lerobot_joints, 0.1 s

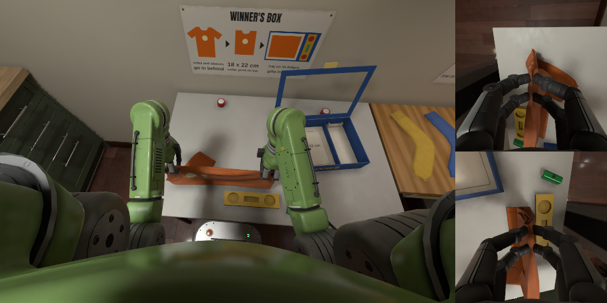R joints -14 -53 91 69 110 162 -57, 330 -124 151, -17 0 -98, -98 0 17, 0, tips 18 -9 143, 18 7 143, -18 8 144, -18 -8 143. L joints 5 -55 91 72 105 164 -80, 329 222 151, -17 0 -99, 99 0 -17, 0, tips 18 9 144, 18 -7 142, -18 -8 143, -18 8 143. Torso joints 764. Base. Camera 93 4 789, 44 3 -90, 7 -100 0
{"right_j1.pos": -14.1, "right_j2.pos": -52.6, "right_j3.pos": 91.4, "right_j4.pos": 69.1, "right_j5.pos": 110.5, "right_j6.pos": 161.8, "right_j7.pos": -56.8, "right_grip.pos": 0, "right_thumb_x.pos": 18.1, "right_thumb_y.pos": -9.1, "right_thumb_z.pos": 143.3, "right_index_x.pos": 18.4, "right_index_y.pos": 6.7, "right_index_z.pos": 142.9, "right_middle_x.pos": -18.4, "right_middle_y.pos": 8.1, "right_middle_z.pos": 143.5, "right_ring_x.pos": -18.4, "right_ring_y.pos": -8.3, "right_ring_z.pos": 143.4, "left_j1.pos": 4.8, "left_j2.pos": -54.7, "left_j3.pos": 90.6, "left_j4.pos": 72.4, "left_j5.pos": 104.9, "left_j6.pos": 163.8, "left_j7.pos": -79.6, "left_grip.pos": 0, "left_thumb_x.pos": 18.5, "left_thumb_y.pos": 8.9, "left_thumb_z.pos": 143.5, "left_index_x.pos": 18.4, "left_index_y.pos": -6.7, "left_index_z.pos": 142.4, "left_middle_x.pos": -18.4, "left_middle_y.pos": -7.8, "left_middle_z.pos": 143.3, "left_ring_x.pos": -18.4, "left_ring_y.pos": 7.6, "left_ring_z.pos": 143.2, "t1.pos": 763.7, "forward.pos": 0.0, "left.pos": 0.0, "turn_left.pos": 0.0}

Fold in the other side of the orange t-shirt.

{"right_j1.pos": -14.1, "right_j2.pos": -52.6, "right_j3.pos": 91.5, "right_j4.pos": 69.0, "right_j5.pos": 110.5, "right_j6.pos": 161.8, "right_j7.pos": -56.8, "right_grip.pos": 0, "right_thumb_x.pos": 18.1, "right_thumb_y.pos": 16.7, "right_thumb_z.pos": 127.4, "right_index_x.pos": 18.4, "right_index_y.pos": -29.4, "right_index_z.pos": 116.7, "right_middle_x.pos": -18.4, "right_middle_y.pos": -29.1, "right_middle_z.pos": 117.0, "right_ring_x.pos": -18.4, "right_ring_y.pos": 28.6, "right_ring_z.pos": 117.2, "left_j1.pos": 4.8, "left_j2.pos": -54.6, "left_j3.pos": 90.6, "left_j4.pos": 72.4, "left_j5.pos": 104.9, "left_j6.pos": 163.8, "left_j7.pos": -79.6, "left_grip.pos": 0, "left_thumb_x.pos": 18.5, "left_thumb_y.pos": -16.5, "left_thumb_z.pos": 128.3, "left_index_x.pos": 18.4, "left_index_y.pos": 27.5, "left_index_z.pos": 118.2, "left_middle_x.pos": -18.4, "left_middle_y.pos": 29.2, "left_middle_z.pos": 117.0, "left_ring_x.pos": -18.4, "left_ring_y.pos": -29.3, "left_ring_z.pos": 117.0, "t1.pos": 763.8, "forward.pos": 0.2, "left.pos": -0.1, "turn_left.pos": 0.0}
